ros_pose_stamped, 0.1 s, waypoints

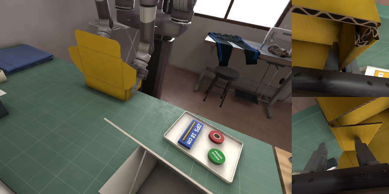R 409 -121 860, 65 24 -72, 0 95 32, 60. L 469 122 798, 57 0 -82, 0 100 0, 13. Base. Camera 993 407 1233, -74 -28 -62, -44 89 12
right_pose: {position: {x: 0.4092, y: -0.1211, z: 0.8602}, orientation: {x: 0.057, y: 0.926, z: 0.150, w: 0.341}}
right_gripper: {position: 0.0602}
left_pose: {position: {x: 0.4692, y: 0.1225, z: 0.7975}, orientation: {x: 0.001, y: 0.953, z: 0.000, w: 0.301}}
left_gripper: {position: 0.0132}
base: {forward: 0.0000, left: 0.0000, turn_left: 0.000}

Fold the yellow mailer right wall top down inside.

right_pose: {position: {x: 0.4454, y: -0.1078, z: 0.8305}, orientation: {x: 0.025, y: 0.949, z: 0.070, w: 0.307}}
right_gripper: {position: 0.0603}
left_pose: {position: {x: 0.4693, y: 0.1203, z: 0.7975}, orientation: {x: 0.004, y: 0.953, z: -0.007, w: 0.302}}
left_gripper: {position: 0.0004}
base: {forward: 0.0000, left: -0.0001, turn_left: 0.000}
